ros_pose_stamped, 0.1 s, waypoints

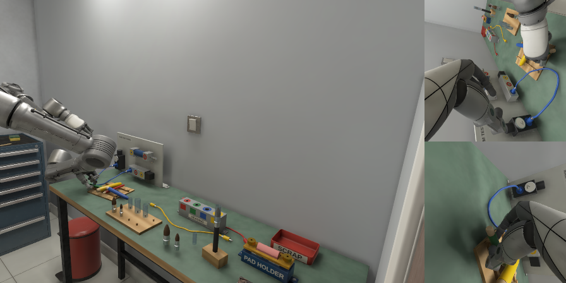R 527 -67 24, 35 -40 -85, 80 60 5, 4, tips 17 36 122, 18 66 124, 7 47 80, -11 43 71. L 582 80 244, 64 3 -77, -4 100 0, 13, tips 16 -29 122, 18 -71 123, 7 -47 80, -10 -44 71. Base. Camera -74 -1258 567, 78 58 -22, 61 -79 6
right_pose: {position: {x: 0.5269, y: -0.0668, z: 0.0243}, orientation: {x: 0.438, y: 0.856, z: -0.101, w: 0.255}}
right_gripper: {position: 0.0038}
right_thumb: {thumb_x: 0.0173, thumb_y: 0.0362, thumb_z: 0.1224}
right_index: {index_x: 0.0184, index_y: 0.0657, index_z: 0.1243}
right_middle: {middle_x: 0.0069, middle_y: 0.0467, middle_z: 0.0797}
right_ring: {ring_x: -0.0109, ring_y: 0.0433, ring_z: 0.0709}
left_pose: {position: {x: 0.5825, y: 0.0797, z: 0.2441}, orientation: {x: -0.019, y: 0.940, z: 0.006, w: 0.341}}
left_gripper: {position: 0.0133}
left_thumb: {thumb_x: 0.0162, thumb_y: -0.0295, thumb_z: 0.1222}
left_index: {index_x: 0.0181, index_y: -0.0713, index_z: 0.1233}
left_middle: {middle_x: 0.0070, middle_y: -0.0467, middle_z: 0.0800}
left_ring: {ring_x: -0.0104, ring_y: -0.0437, ring_z: 0.0714}
base: {forward: 0.0000, left: 0.0000, turn_left: 0.000}

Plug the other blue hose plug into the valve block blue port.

right_pose: {position: {x: 0.5276, y: -0.0667, z: 0.0243}, orientation: {x: 0.436, y: 0.856, z: -0.104, w: 0.258}}
right_gripper: {position: 0.0000}
right_thumb: {thumb_x: 0.0183, thumb_y: 0.0468, thumb_z: 0.1189}
right_index: {index_x: 0.0207, index_y: 0.0538, index_z: 0.1188}
right_middle: {middle_x: 0.0069, middle_y: 0.0467, middle_z: 0.0767}
right_ring: {ring_x: -0.0109, ring_y: 0.0433, ring_z: 0.0679}
left_pose: {position: {x: 0.5827, y: 0.0792, z: 0.2440}, orientation: {x: -0.019, y: 0.940, z: 0.011, w: 0.340}}
left_gripper: {position: 0.0134}
left_thumb: {thumb_x: 0.0159, thumb_y: -0.0297, thumb_z: 0.1222}
left_index: {index_x: 0.0179, index_y: -0.0712, index_z: 0.1231}
left_middle: {middle_x: 0.0070, middle_y: -0.0472, middle_z: 0.0797}
left_ring: {ring_x: -0.0104, ring_y: -0.0439, ring_z: 0.0707}
base: {forward: -0.0001, left: 0.0007, turn_left: 0.000}
